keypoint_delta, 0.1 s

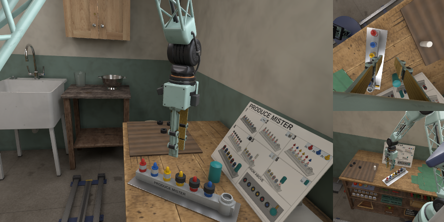R 63 384 711, 1 100 -1, 45 1 89, 50. Base. Camera 1374, 2 33 94, 100 -6 0

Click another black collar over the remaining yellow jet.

R494506556500501503500499503 B500500500
